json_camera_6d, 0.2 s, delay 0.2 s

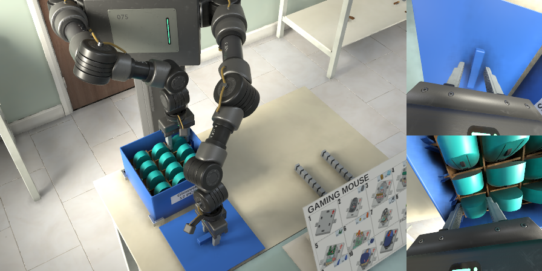R -85 21 1556, 1 67 74, -85 39 -34, 54. L 24 304 1397, 2 68 73, -52 -62 59, 46. Base. Camera 2078, -2 -68 -73
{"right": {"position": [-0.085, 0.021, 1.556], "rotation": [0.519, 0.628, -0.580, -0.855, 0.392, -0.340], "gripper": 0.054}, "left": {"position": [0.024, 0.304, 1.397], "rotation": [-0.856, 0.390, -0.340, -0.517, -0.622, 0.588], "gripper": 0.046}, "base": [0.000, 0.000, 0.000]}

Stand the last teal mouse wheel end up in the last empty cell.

{"right": {"position": [-0.086, 0.021, 1.556], "rotation": [0.519, 0.628, -0.580, -0.855, 0.392, -0.340], "gripper": 0.064}, "left": {"position": [0.024, 0.304, 1.397], "rotation": [-0.856, 0.390, -0.340, -0.517, -0.622, 0.588], "gripper": 0.006}, "base": [0.000, 0.000, 0.000]}
